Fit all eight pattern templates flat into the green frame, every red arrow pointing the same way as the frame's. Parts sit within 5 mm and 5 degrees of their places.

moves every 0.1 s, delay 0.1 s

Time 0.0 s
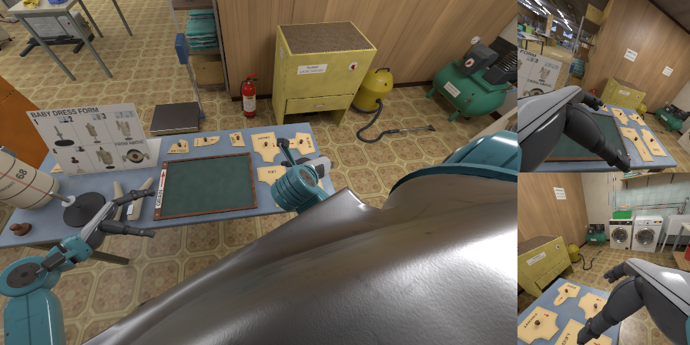C558 R534615331482572567598507519096t515488623i521606624m504606625e573608259 L430619293587542527528503404096t515512623i521394624m504394625e428608194 E470558

hold
B500501497
B502504490
B504507480
B505511470
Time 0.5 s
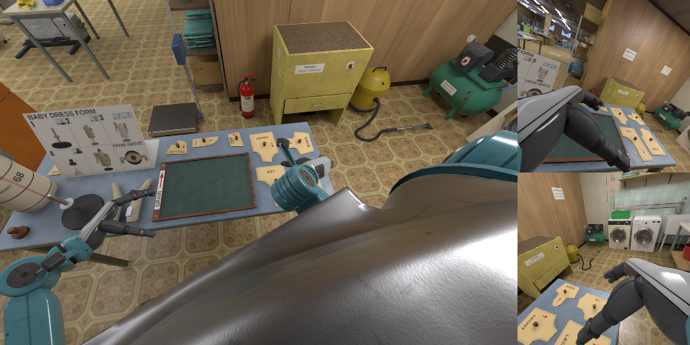C558 R534615331482572567598508519096t515488623i521606624m504606625e573608259 L430619293587542527528503404096t515512623i521394624m504394625e429608194 E470558

B507514461
B509517453
B510519446
B512521439
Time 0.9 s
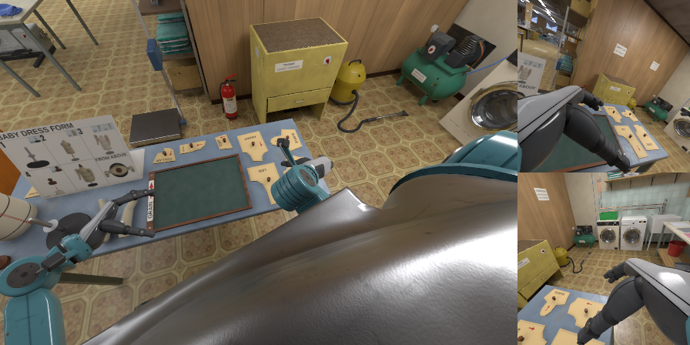C558 R534615331482572567598508519096t515488623i521606624m504606625e574608260 L430619293587542527528503404096t515512623i521394624m504394625e430608193 E470558

B513523433
B514525428
B514526425
B515527424
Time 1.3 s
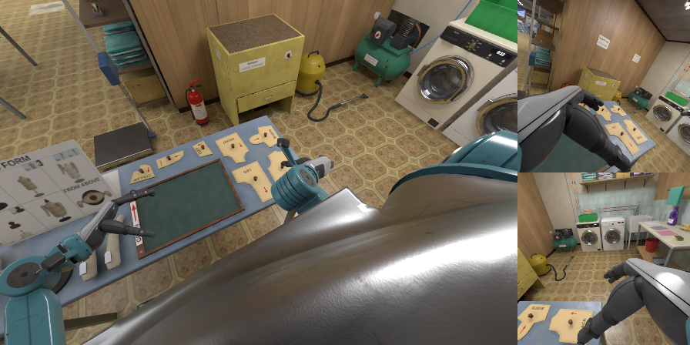C558 R534614331482572567598508519096t515488623i521606624m504606625e574608261 L430619293587542527528503404096t515512623i521394624m504394625e431608192 E470558

B515527423
B515527423
B515526425
B514525428
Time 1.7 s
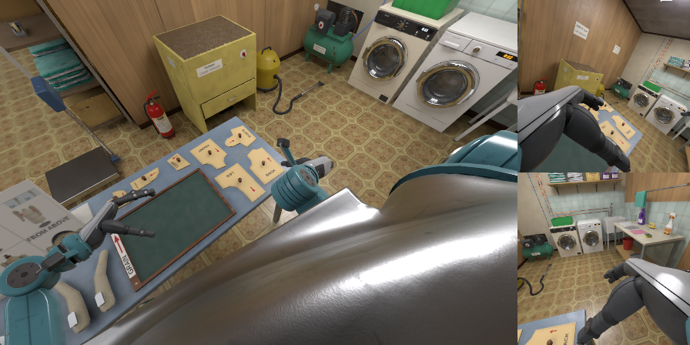C558 R534614331482572567598508519096t515488623i521606624m504606625e574608261 L430619293587542527528503404096t515512623i521394624m504394625e431608192 E470558

B513524432
B512522437
B510520444
B509517452
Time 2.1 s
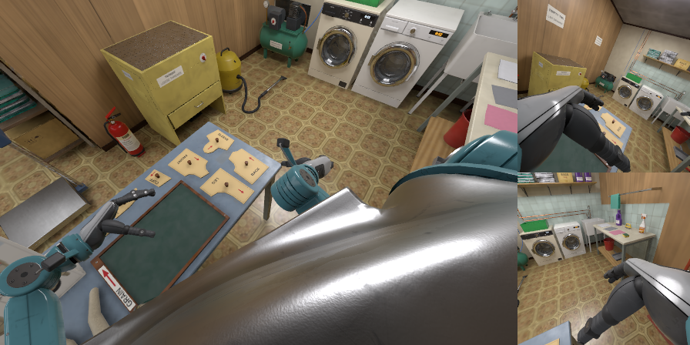C558 R534614331482572567598507519096t515488623i521606624m504606625e574608260 L430619293587542527528503404096t515512623i521394624m504394625e431608193 E470558

B507514460
B506511468
B504508477
B502504488
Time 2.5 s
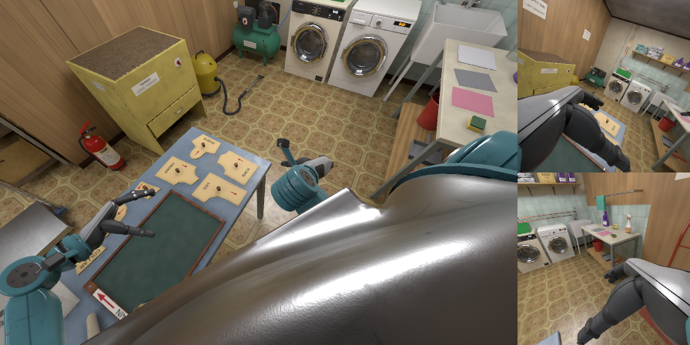C558 R534614331482572567598507519096t515488623i521606624m504606625e574608259 L430619293587542527528503404096t515512623i521394624m504394625e429608194 E470558

hold
hold
hold
hold
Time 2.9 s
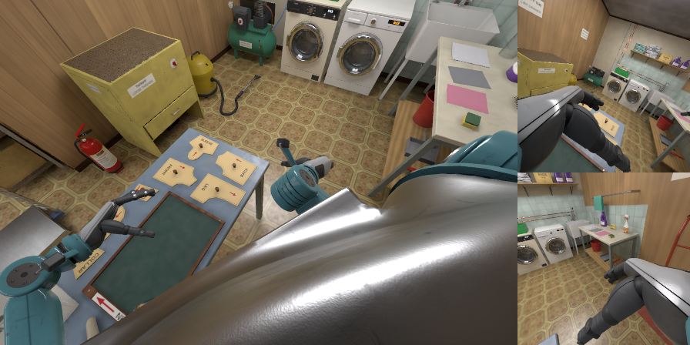C558 R534615331482572567598507519096t515488623i521606624m504606625e573608258 L430619293587542527528503404096t515512623i521394624m504394625e428608194 E470558

hold
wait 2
R500501500 L500501500
R500504500e497504495 L500504500e497503498
R500509500e494510491 L500509500e495507497
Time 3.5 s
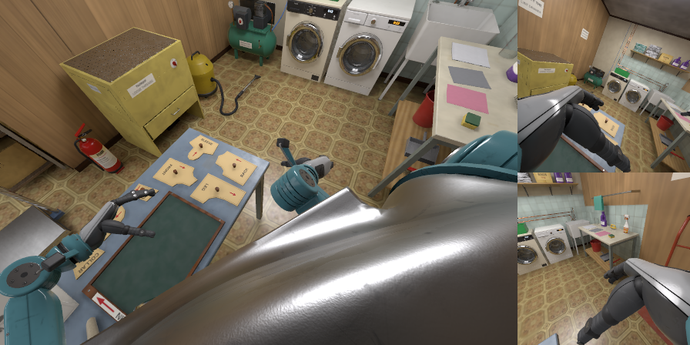C558 R534615331482572567598507519096t515488623i521606624m504606625e573608258 L430620293587542527528503404096t515512623i521394624m504394625e428608194 E470558

R500513500e493515490 L500514500e495512497
R500518500e493518490 L500518500e495516497
R500523500e494520490 L500522500e496519497
R500526500e495520490 L500526500e496520498
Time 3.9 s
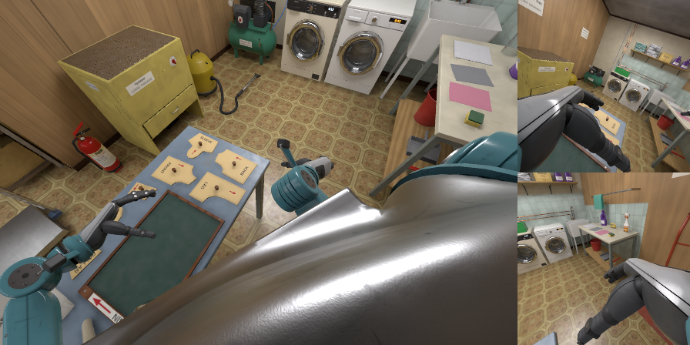C558 R535615331482572567598507519096t515488623i521606624m504606625e571608254 L430620293587542527528503404096t515512623i521394624m504394625e427607193 E470558

R500525500e496520492 L500525500e497520498
R500522500e496520495 L500522500e497520499
R500520500e497520496 L500520500e497520499
R500521500e497520496 L500521500e497519499
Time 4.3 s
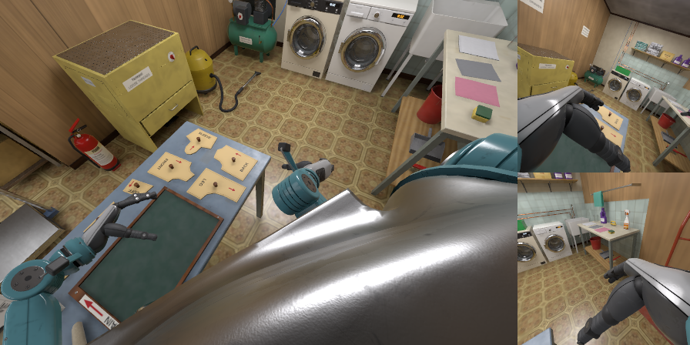C558 R535616330482572567598507519096t515488623i521606624m504606625e570608249 L431621292587542527528503404096t515512623i521394624m504394625e426607191 E470558

R500521500e497520496 L500522500e497519499
R500520500e496520496 L500520500e497520499
R500520500e497520496 L500520500e497520499
R500522500e497520496 L500521500e497520499
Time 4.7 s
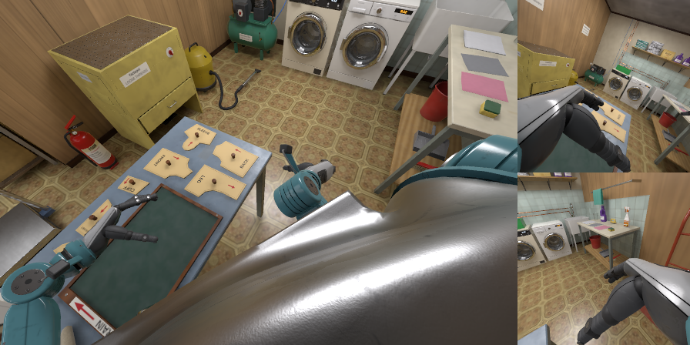C558 R536616328482572567598507519096t515488623i521606624m504606625e569607246 L431621290587542527528503404096t515512623i521394624m504394625e425606189 E470558

R500522500e497520496 L500522500e497520499
R500522500e497520497 L500522500e497520499
R500522500e497519497 L500521500e497520499
R500521500e494519493 L500521500e497520499
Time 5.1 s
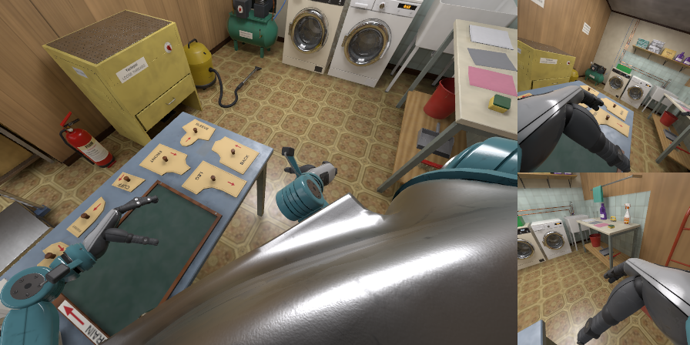C558 R537616327482572567598507519096t515488623i521606624m504606625e569607243 L432621289587542527528503404096t515512623i521394624m504394625e425605187 E470558

R499521500e490519490 L500521500e497520499
R499522500499500499500e490519491 L500521500e497520499
R500523500e494519496 L500520500e497519499
R500524501499500499500e498519499 L500520500e497519499
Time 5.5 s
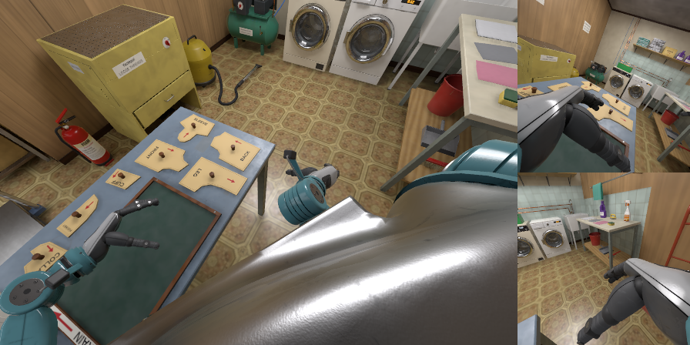C558 R538617325482573566598507519096t515488623i521606624m504606625e567605237 L434621287587542527528503404096t515512623i521394624m504394625e425605184 E470558

R500524501e499519501 L500521500e496519499
R499523501498500500500e499520502 L500520500e495518498
R499520500e498520502 L500516500e495518498
R500514500499500499500e498517502 L500511500e495515498
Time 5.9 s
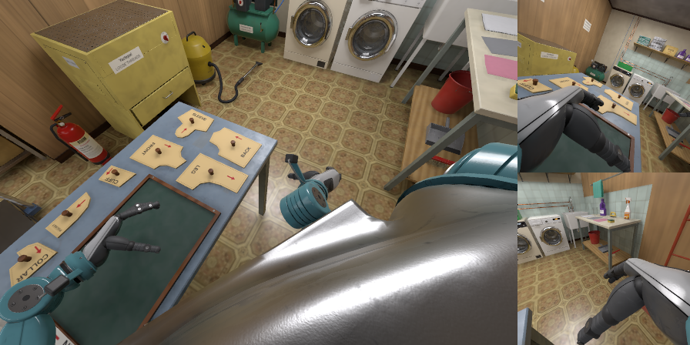C558 R539618322483574565598506519096t515488623i521606624m504606625e568605235 L435621284587542527528503404096t515512623i521394624m504394625e425604181 E470558

R500509500e499510501 L500507500e495508498
R500503500 L500502500e496501499
hold
hold
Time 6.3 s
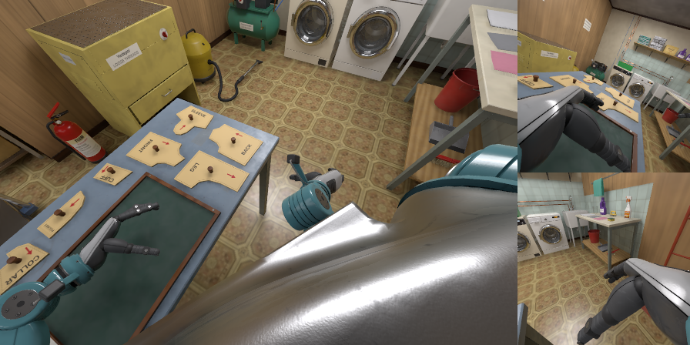C558 R540617321483575564598506519096t515488623i521606624m504606625e568604234 L436619283587542527528503404096t515512623i521394624m504394625e423603178 E470558

hold
hold
R500501500 E504500
E522498
E551494
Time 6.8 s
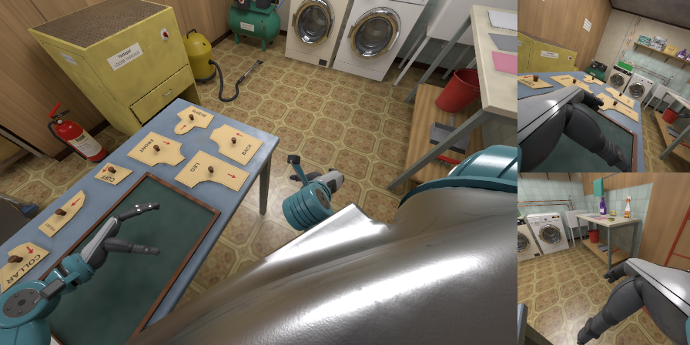C558 R541617320484575564598506517096t515488623i521606624m504606625e568604233 L436619284587542526527503404096t515512623i521394624m504394625e423603179 E471558

E584490
E612487
E632485
E642484
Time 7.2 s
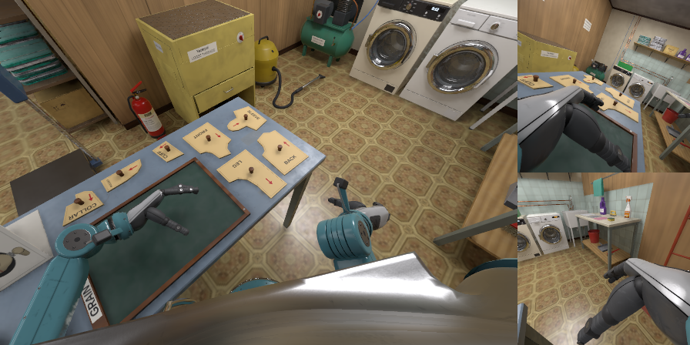C555 R571618299509575566598506480096t515488623i521606624m504606625e564605208 L460620303590542492490503401096t515512623i521394624m504394625e409603212 E492555

E640485
E627486
E603489
E571492
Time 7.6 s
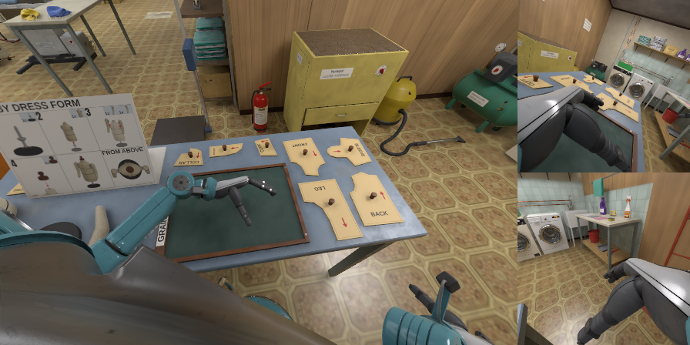C552 R597619247545575549569506428096t515488623i521606624m504606625e539606176 L508621313570542442435503424096t515512623i521394624m504394625e414605267 E527552

hold
hold
hold
hold
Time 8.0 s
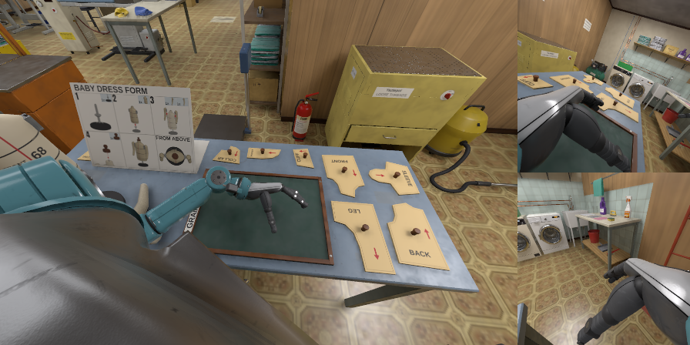C551 R598619229553575540555506417096t515488623i521606624m504606625e528607169 L523621310558542430422503437096t515512623i521394624m504394625e422605282 E537550

hold
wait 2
L500491501500497500500t500496501i500505501m500505500
L501482504501493501500t500490501i500510501m500511500
L503475512502488502500t500489501i500512501m500512500
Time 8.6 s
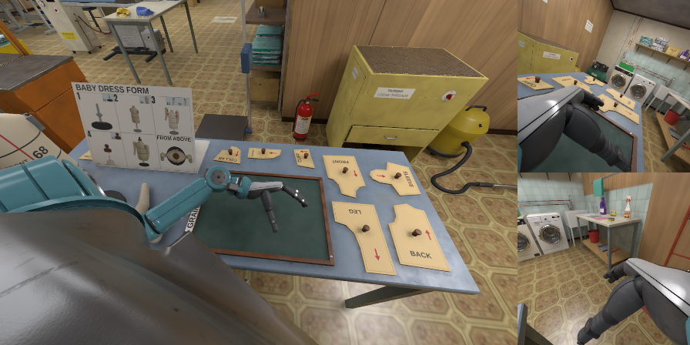C550 R598619228553575540555506416096t515488623i521606624m504606625e528607169 L523619311560542432424503435096t515510624i521397625m504396625e421605282 E538550

L506472521502484503500t500488500i500512500m500512500
L509476529501480503500t500488500i500511500m500512500
L511482535501478504500t500488500i500511500m500512500e520510497
L512488536501477504500t500487500i500511500m500512500
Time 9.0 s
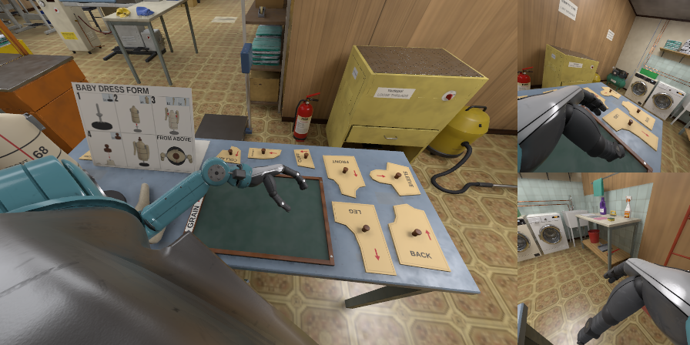C550 R598619228553575540555506416096t515488623i521606624m504606625e528607169 L527609322573547450443501418068t515495624i521413626m504412625e421605282 E538550

L513493536501476504500t500488500i500512500m500512500
L513496536501475505500t500489500i500510500m500510500
L512498535501474505500t500498500i500502500m500501500e542511492
L513500534501474505500i500502500m500502500e538507498
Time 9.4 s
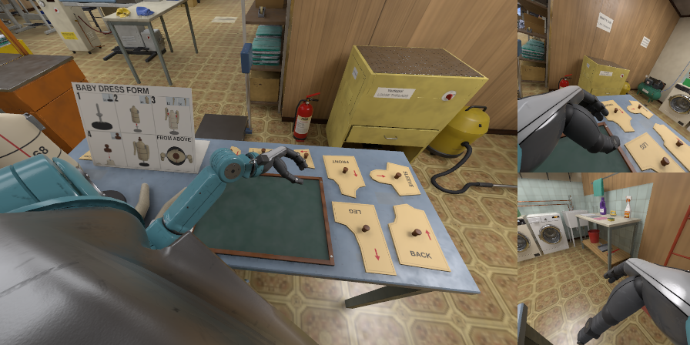C550 R598619228553575540555506416096t515488623i521606624m504606625e528607169 L532606339583553479476500403040t515481624i521426626m504426625e436611280 E538550

L513501533501475505500t500498500i500502500m500502500e536504504
L513501534500475505500i500504499e537501509
L514501534499475505500t500498500i500501500e538498513
L515502534499475505500t500498500i500501500e538494516
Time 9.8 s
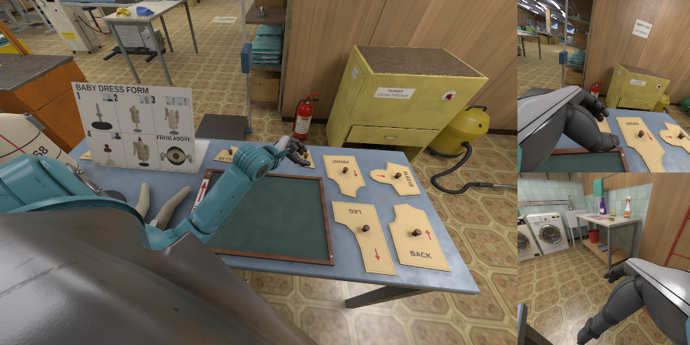C550 R598619228553575540555506416096t515488623i521606624m504606625e528607169 L537605355581558511514499401037t515480624i521428625m504427625e452612281 E538550

L515505534499475505500i500499500e537491520
L515509534498475505500e536487524
L515513534498476505500e534484527
L515520533498477505500e531480530
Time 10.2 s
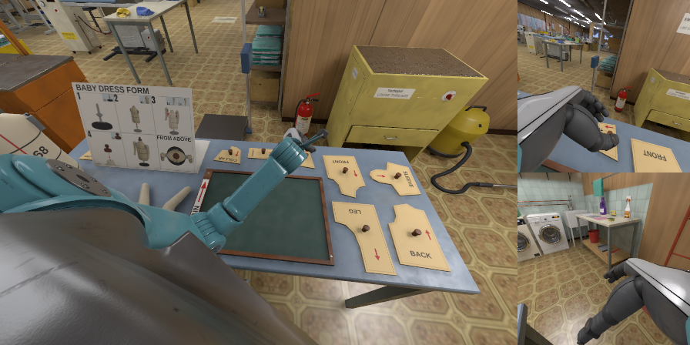C550 R598619229553575540554506416096t515488623i521606624m504606625e528607169 L543608371568564537549499413036t515479625i521428625m504428625e467609290 E538550

L513526530497477504500e528477531
L509530523498480503500e525477526
L506532515498483502500e521480517
L503529507498488501500e517487508
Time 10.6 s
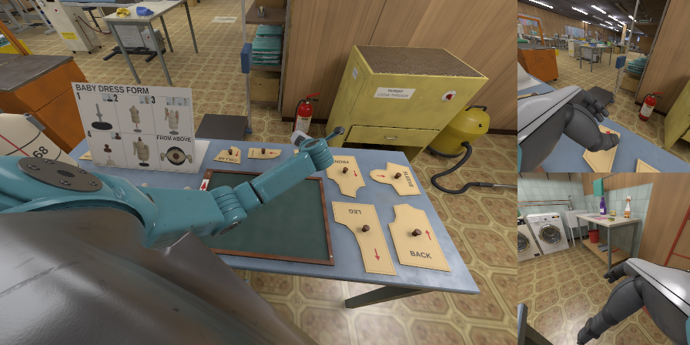C551 R598619228553575540555506416096t515488623i521606624m504606625e528607169 L548620383549568554573500432036t515479625i521428625m504428625e480599302 E538550

L501523502499493501500
L500515500499497501500
L500508500
hold
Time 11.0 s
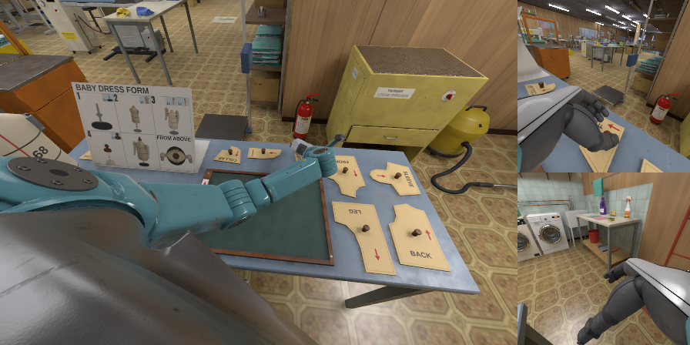C550 R598619228553575540555506416096t515488623i521606624m504606625e528607169 L548629385543570557580500440036t515479625i521428625m504428625e486595304 E538550

hold
hold
L500506499t500495500i500504500m500505500
L501511498
L501513498t500495500i500504500m500505500
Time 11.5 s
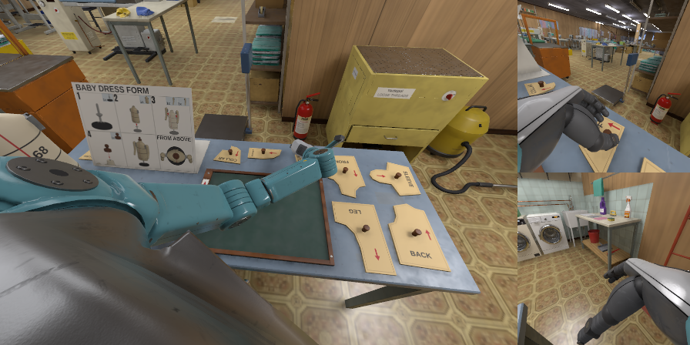C550 R598619228553575540555506416096t515488623i521606624m504606625e528607169 L548630385543570557580500440035t515478625i521428625m504428625e486595304 E538550

L500511500t500495500i500504500m500505500
L500508500t500496500i500504500m500505500
L500505500t500495500i500504500m500505500
L500501500t500496500i500504500m500505500
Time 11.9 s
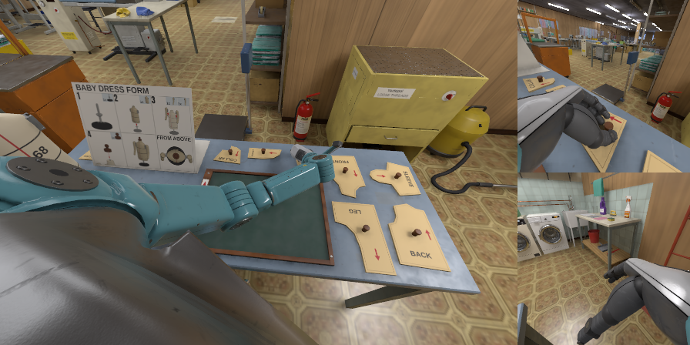C550 R598619228553575540555506416096t515488623i521606624m504606625e528607169 L548635384543570557580500439022t516472625i521434625m504435625e487595303 E538550

Lt499496500i500504500m500505500
L500501500t499495500i500504500m500505500
L500502500t499500500i500504500m500505500
Li500504500m500505500
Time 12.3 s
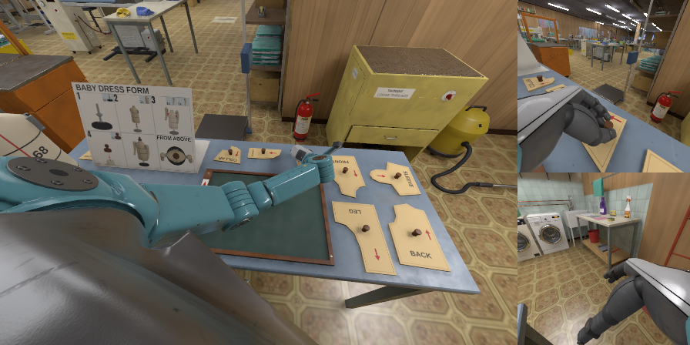C550 R598619228553575540555506416096t515488623i521606624m504606625e528607169 L548635384543570557580500439014t515468625i521438625m504441625e487595303 E538550

Lt500497499i500501500m500501500
L500501500t501491498i500501499m500500499
Lt501490498i500501499
L500499500i500502499m500501499
L499497501t500494498
L500493501t500495499m500503499
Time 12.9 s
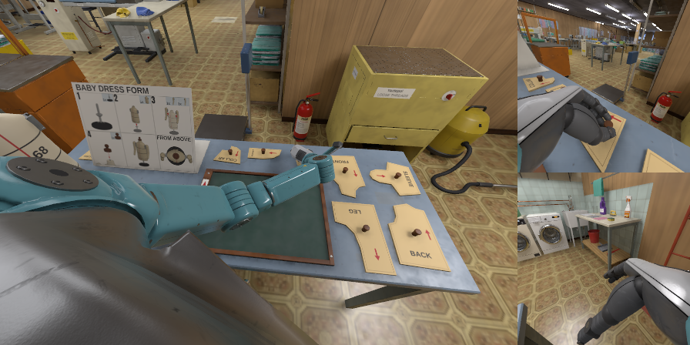C550 R598619228553575540555506416096t515488623i521606624m504606625e528607169 L548635384543570557580500439011t515466625i521439625m504441625e487595303 E538550

L500489500t500496499
L500487500
L500486500
L500489500
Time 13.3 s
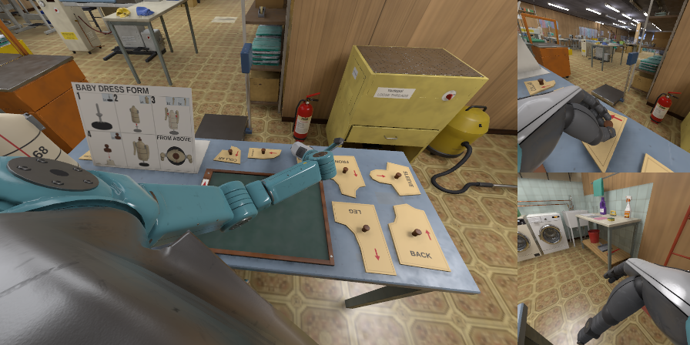C550 R598619228553575540555506416096t515488623i521606624m504606625e528607169 L548631384543570557580500440011t515467625i521439625m504442625e486595303 E538550

L500493500
hold
L501499500
hold
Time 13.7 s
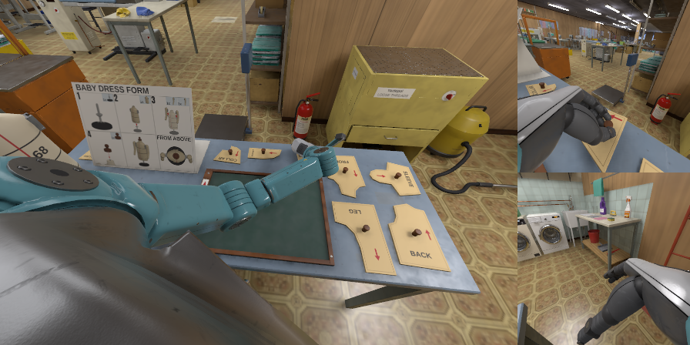C550 R598619228553575540555506416096t515488623i521606624m504606625e528607169 L548627384543570557580500440011t515467625i521439625m504442625e486596304 E538550

hold
hold
L499492499500503500500
L498484498500507500500e485505504
L497483492498514501500e472508507
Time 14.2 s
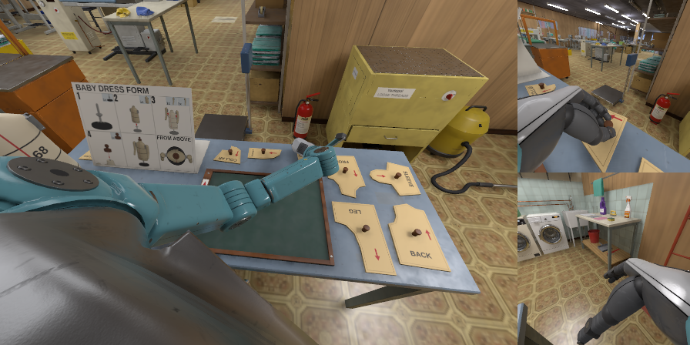C550 R598619228553575540555506416096t515488623i521606624m504606625e528607169 L548626384544570556579500438011t515467625i521439625m504442625e485596304 E538550

L495486484497522503500e462511506
L494489480497526504500e458511505
L495492480498528504500
L496496481499529503500t500494499i499504499
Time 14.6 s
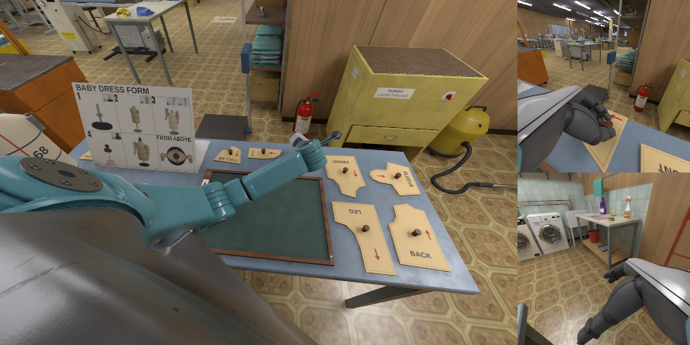C550 R598620229553575540555506416096t515488623i521606624m504606625e528607169 L547620378555573539558500418011t515467625i521439625m504442625e471600306 E538550

L495498481499529502500
L495498482499529501500t500494498
L495499482500529500500i500504499e460490515
L496500482500529500500
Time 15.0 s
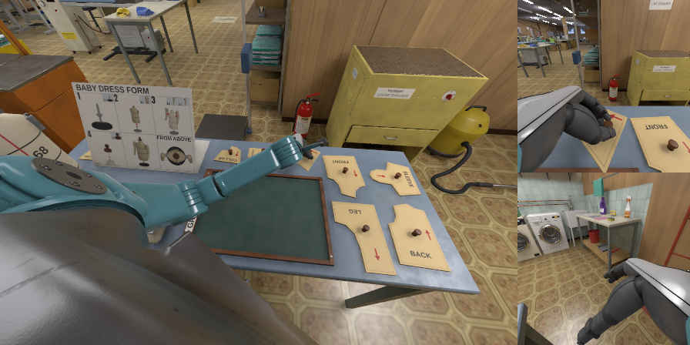C550 R598619229553575540555506416096t515488623i521606624m504606625e528607169 L545619368564576512518501402011t515466625i521439625m504442625e454600309 E538550

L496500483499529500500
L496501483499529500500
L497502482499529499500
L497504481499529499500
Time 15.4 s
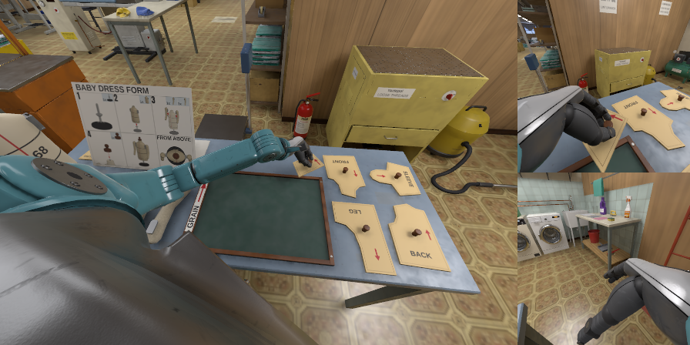C550 R598619228553575540555506416096t515488623i521606624m504606625e528607169 L544619359562577485475501403011t515466624i521439625m504442625e440593316 E538550

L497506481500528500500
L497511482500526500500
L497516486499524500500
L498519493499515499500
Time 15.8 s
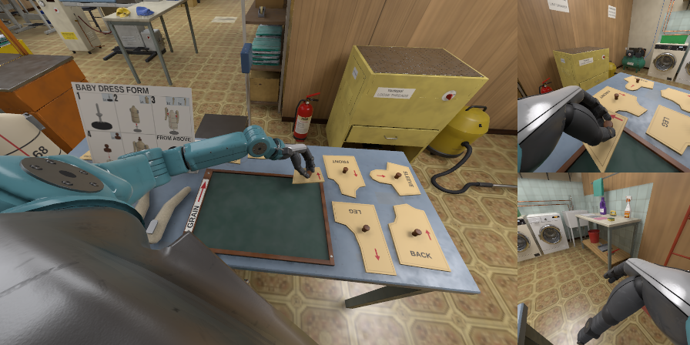C550 R598619228553575540555506416096t515488623i521606624m504606625e528607169 L542622349551577460438500421011t515466624i521439625m504442625e434585323 E538550

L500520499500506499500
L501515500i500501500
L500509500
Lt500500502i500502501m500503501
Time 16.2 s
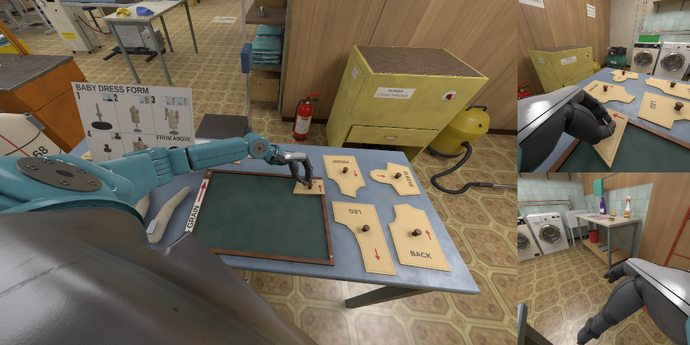C550 R598619228553575540555506416096t515488623i521606624m504606625e528607169 L542630347545576453428501431003t515461623i521443624m504444624e437585323 E538550

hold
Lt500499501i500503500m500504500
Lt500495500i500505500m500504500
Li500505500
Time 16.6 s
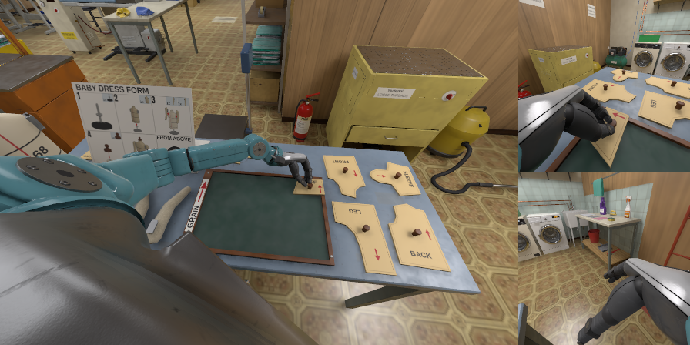C550 R598619228553575540555506416096t515488623i521606624m504606625e528607169 L542630347545576453428501431001t515461625i521444625m504447625e437586323 E538550

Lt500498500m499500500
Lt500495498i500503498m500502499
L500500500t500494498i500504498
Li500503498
